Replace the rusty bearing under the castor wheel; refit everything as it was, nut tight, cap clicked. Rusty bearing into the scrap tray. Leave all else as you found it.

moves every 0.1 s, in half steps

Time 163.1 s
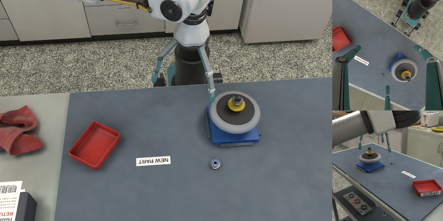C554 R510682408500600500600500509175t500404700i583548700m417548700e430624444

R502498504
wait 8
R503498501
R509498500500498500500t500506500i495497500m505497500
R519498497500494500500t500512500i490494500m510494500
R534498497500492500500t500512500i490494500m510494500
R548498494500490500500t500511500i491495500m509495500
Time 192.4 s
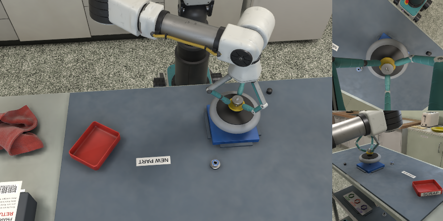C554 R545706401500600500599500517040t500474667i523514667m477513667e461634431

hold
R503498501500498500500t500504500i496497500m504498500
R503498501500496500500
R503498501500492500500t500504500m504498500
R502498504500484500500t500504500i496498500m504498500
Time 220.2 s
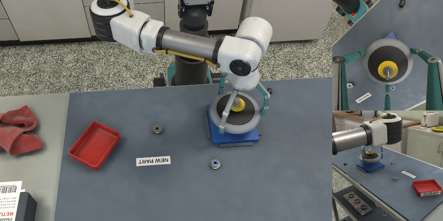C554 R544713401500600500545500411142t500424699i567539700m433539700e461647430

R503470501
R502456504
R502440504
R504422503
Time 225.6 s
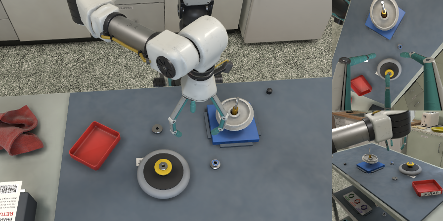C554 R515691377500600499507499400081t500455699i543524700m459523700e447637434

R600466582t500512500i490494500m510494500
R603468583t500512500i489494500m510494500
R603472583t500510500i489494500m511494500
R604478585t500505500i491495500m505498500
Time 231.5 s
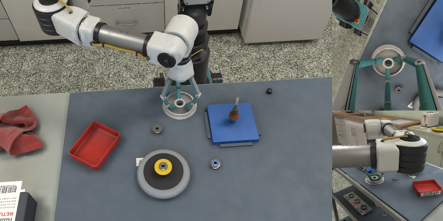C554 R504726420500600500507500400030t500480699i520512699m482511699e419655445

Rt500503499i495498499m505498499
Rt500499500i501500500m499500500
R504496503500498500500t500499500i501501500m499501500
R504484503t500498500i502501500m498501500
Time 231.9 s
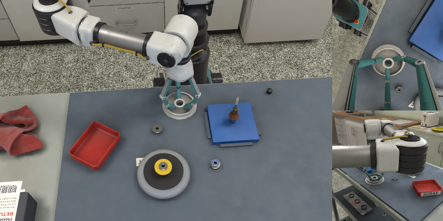C554 R504726420500600500505500400033t500478699i522513699m480512699e419655446

R505464502t500498500i502501500m498501500
R512432497t500498500i502501500m498501500
R525406492t500498500i501500500
R548394481t500498500e545450473
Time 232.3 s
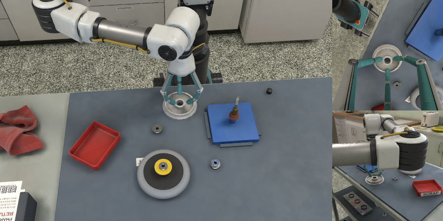C554 R505718419501600500506499400038t500476699i524514699m478513699e420651445

R570392470t500498500i499500500m499501500e571442463
R588400461
R601408457t500499500
R607416454
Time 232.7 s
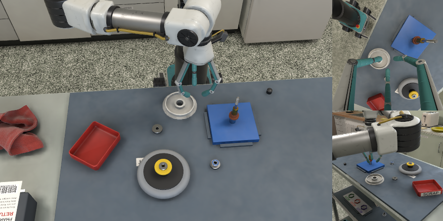C554 R518701413500600500506500400040t500474699i523514699m477514699e434642438

R612424452
R616432450
R614450451
R594498460
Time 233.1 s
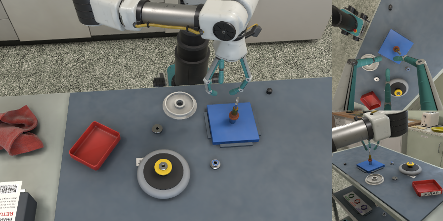C554 R536690405500600500506500400040t500473699i523514699m477514699e454636432

R568550471
R537592484
R515602495
R504584500
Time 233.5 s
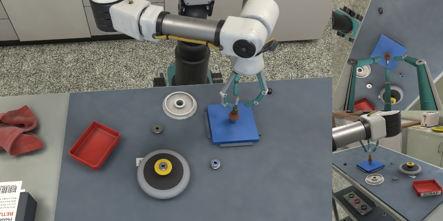C554 R545701400500600500506500400040t500473699i523514699m477514699e462641430

R500558504
R502532504
R502516504
hold
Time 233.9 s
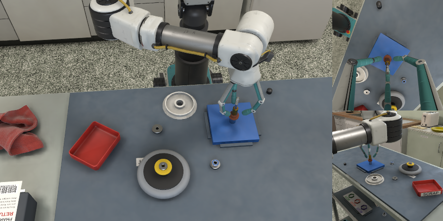C554 R545709400500600500506500400040t500473699i523514699m477514699e461645430

hold
hold
Rt500502500i498498500m502498500
Rt500504500i496497500m504497500
Rt500504500
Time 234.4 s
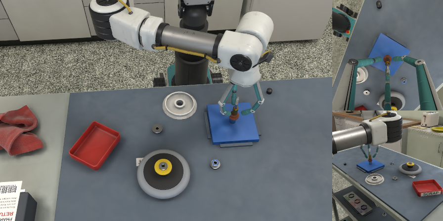C554 R545709400500600500506500400034t500476699i520512699m480512699e461645430

Rt500504500i496498500m504498500
Rt500504500i496498500m504498500
Rt500504500i496498500m504498500
Rt500504500i496498500m504498500
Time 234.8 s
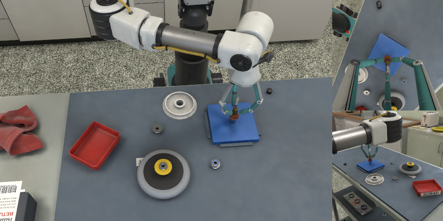C554 R545709400500600500506500400025t500481699i516509699m484509699e461645430

Rt500504500i496498500m504498500
Rt500504500i496498500m504498500
Rt500504500i496498500m504498500
Rt500504500i496498500m504498500
Rt500504500i496497500m504497500
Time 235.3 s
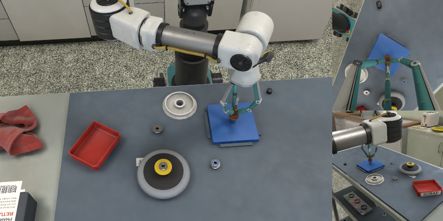C554 R545709401500600500506500400013t500487700i511507700m489507700e461645430

Rt500501499i498498499m502498499
Rt500505498i493495497m507495497
R501500502t500509496i487493494m513493494
Rt500511496i486493494m514493494
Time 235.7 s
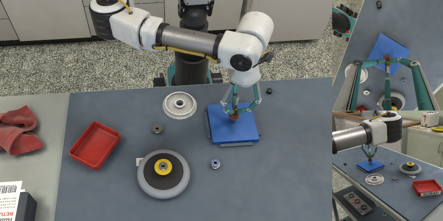C554 R545709400500600500506500400011t500488699i510505699m490506699e461645430

R501496502i487494495
R501482502t500509497m513492494
R501464502
R502438504
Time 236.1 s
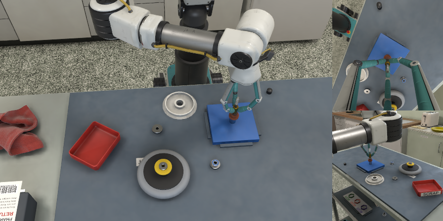C554 R545706400500600500506500400010t500488698i510505699m490506699e461644430

R502418504
R504406503
R498404501
R480420496501500502500
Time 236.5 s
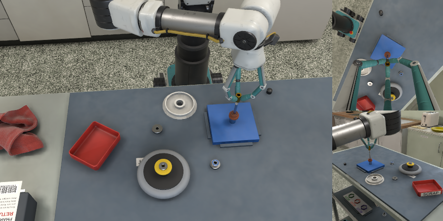C554 R544692400501600500506500400010t500488698i510505699m490506699e462637431

R456446488e471472510
R428492480i486495495
R410538475
R400570473
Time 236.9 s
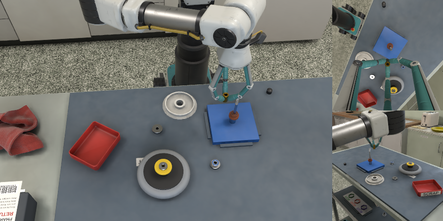C554 R533691397500600500506500400010t500488698i510506699m490506699e455635432

R400586473
R403592474
R408596476
R416600479
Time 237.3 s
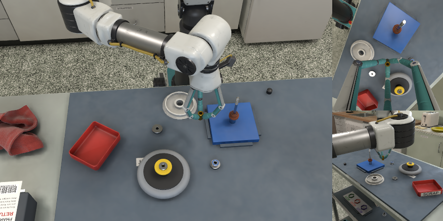C554 R517707392500600500506500400010t500488698i509506699m490506699e441644435

R429602482
R450592489
R472574494
R490550498
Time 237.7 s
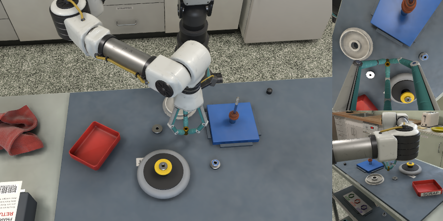C554 R508722390500600500506500400010t500488698i509506699m490506699e433652437

R498532501
R503516501
hold
hold
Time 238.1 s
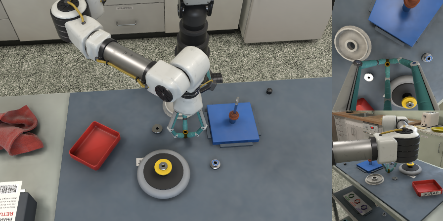C554 R508725390500600500506500400010t500488698i509506699m490506699e433654437

R502500504
hold
hold
R501500502500502500500t500504499i493498498m507496498
R501500502500504500500t500499500i500499500m500500501
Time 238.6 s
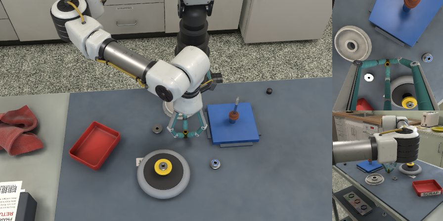C554 R508725390500600500506500400010t500488698i509506699m489506699e433654437

R501498502500502500500i501500500m499500500
R501494502500498500500t500498500i501501500m499501500
R501480502t500498500i502502500m499501499
R504460503t500497500i502502500m498501500
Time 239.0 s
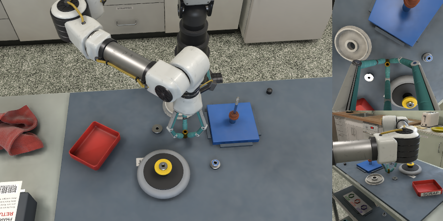C554 R508724390500600500506500400015t500486699i511507699m488507699e433654438

R514432506t500491500i509505500m492504500
R532408511t500488500i512506500m489507500e522456491
R558394518t500490501e540444487
R581392525i506503500m495503500e560442482
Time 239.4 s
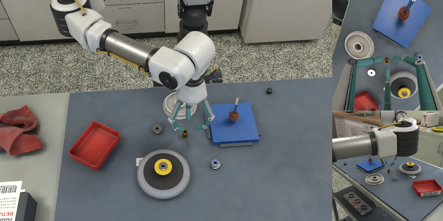C554 R512712391500600500506500400039t500474699i522513699m478513699e436647436

R597396530e573446480
R605398533e582450480
R608404534
R608412534
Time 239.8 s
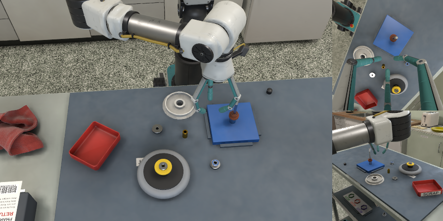C554 R526698395500600500507500400043t500472700i524514699m476514699e449638433

R605452533
R595500529
R566562521
R535604512
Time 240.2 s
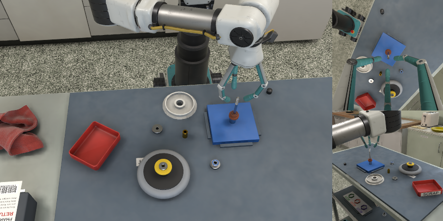C554 R544692400500600500507500400043t500472700i524514699m476514699e462636431

R510624506
R502618504
R499592503
R501564502
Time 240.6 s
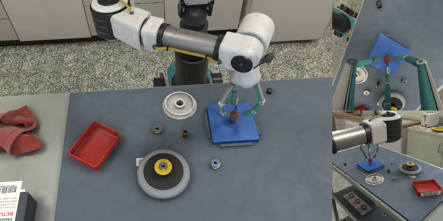C554 R545710400500600500507500400043t500472700i524514699m476514699e461646430

R501536502
R503518501
R502508504
hold
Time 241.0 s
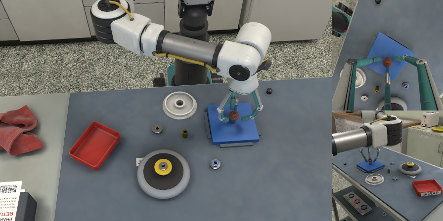C554 R545717400500600500507500400043t500472700i524514699m476514699e461649429

hold
hold
Rt500503500i498499500m502499500
Rt500505500i496498500m504498500
Rt500505500
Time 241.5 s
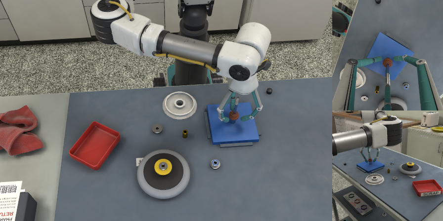C554 R545717401500600500507500400040t500474700i524514699m477513699e461649429

Rt500505500i496498500m504498500
Rt500505500i496498500m504498500
Rt500505500i496498500m504498500
Rt500505500i496498500m504498500
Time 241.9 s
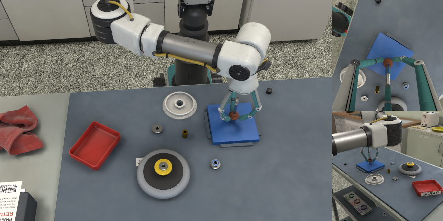C554 R545717401500600500507500400028t500480700i518511699m482511699e461649429

Rt500500499i497498500m504498500
Rt500502500i499500500m501499500
Rt500511496i488493495m512492495
Rt500522493i476486490m524486490
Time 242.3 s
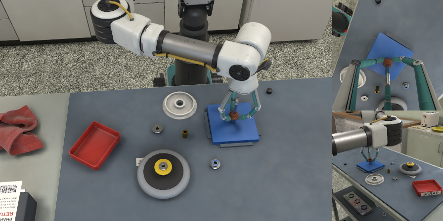C554 R545717401500600500507500400024t500482699i516509699m484510699e461649429

Rt500528489i468482485m532481484
R503496501t500526490i469483486
R503490501
R503484501
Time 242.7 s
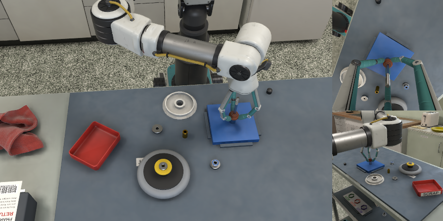C554 R545717401500600500507500400022t500484699i515508698m484510699e461649429

R501474502i470485486
R501462502
R501444502
R501430502
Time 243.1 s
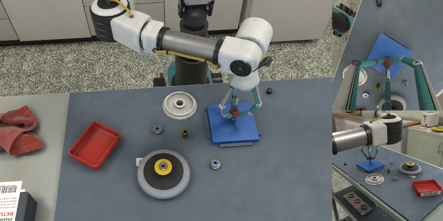C554 R545713401500600500507500400022t500484699i515508698m484510699e461647430

R503414501
R501406502
R501406502i469486486m532480484
R500408500
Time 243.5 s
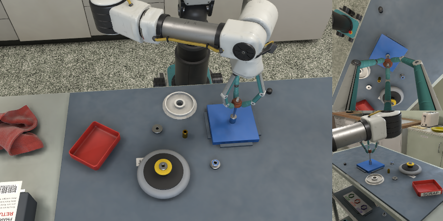C554 R545699401500600500507500400022t500484699i515508698m484510699e462641430

R493410499
R479418497500502500500
R442448491
R407492483500504500500
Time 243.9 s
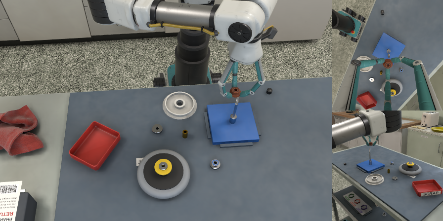C554 R540688400500600500506500400022t500484698i515509698m484510699e460635431

R378520478
R364532478e385524525
R362532478501502502500e389520532
R364532478501502502500
